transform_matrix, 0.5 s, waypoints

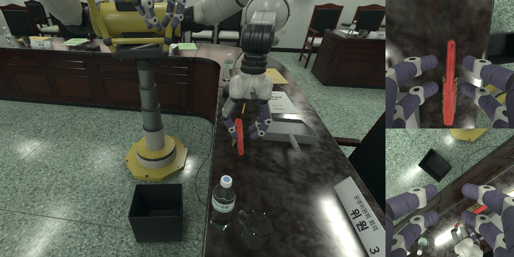R 549 158 1236, 0 0 -100, -62 79 0, 45, tips 29 -36 235, 29 35 235, -29 35 235, -29 -35 235. L 794 457 882, 8 0 -100, -23 -97 -2, 46, tips 29 36 235, 29 -36 234, -29 -36 234, -29 36 235. Camera 1411 183 1359, -80 9 -59, 11 99 1
right matrix: -0.788 -0.616 0.000 0.549 -0.616 0.788 0.000 0.158 0.000 0.000 -1.000 1.236; gripper: 0.045; thumb: 0.029 -0.036 0.235; index: 0.029 0.035 0.235; middle: -0.029 0.035 0.235; ring: -0.029 -0.035 0.235
left matrix: 0.970 -0.232 0.078 0.794 -0.233 -0.973 0.000 0.457 0.076 -0.018 -0.997 0.882; gripper: 0.046; thumb: 0.029 0.036 0.235; index: 0.029 -0.036 0.234; middle: -0.029 -0.036 0.234; ring: -0.029 0.036 0.235

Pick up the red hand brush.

right matrix: -0.788 -0.616 0.000 0.549 -0.616 0.788 0.000 0.157 0.000 0.000 -1.000 1.236; gripper: 0.046; index: 0.029 0.036 0.235; middle: -0.029 0.036 0.235; ring: -0.029 -0.036 0.235
left matrix: 0.967 -0.240 0.084 0.796 -0.241 -0.971 -0.003 0.455 0.082 -0.018 -0.996 0.812; index: 0.029 -0.036 0.235; middle: -0.029 -0.036 0.235
